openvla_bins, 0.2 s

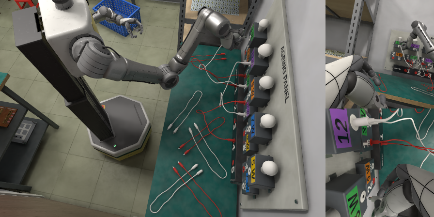R 388 -353 985, 78 -44 45, -6 65 75, 1, tips 18 38 122, 19 61 124, 7 49 67, -11 47 60. L -153 -465 1273, 49 86 14, -85 44 28, 11, tips 17 -32 122, 18 -70 124, 7 -47 80, -11 -44 71. Base. Camera 1868, -2 -45 -90

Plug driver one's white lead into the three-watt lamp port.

128 128 128 128 128 128 0 128 128 128 128 128 128 128 128 128 128 128 128 128 128 128 128 128 128 27 128 128 128 128 128 128 128 128 128 128 128 128 128 128 128
